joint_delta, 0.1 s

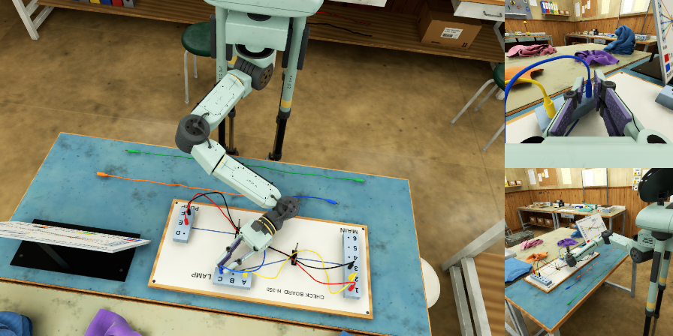R joints 29 92 -108 100 12 -106 -69, 893 18 874, 78 -62 -11, -62 -78 0, 17. Torso joints 592. Base. Camera 1247 89 1860, -58 -3 -82, -14 99 5

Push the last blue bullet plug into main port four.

R506509508525503492498509 B500500500
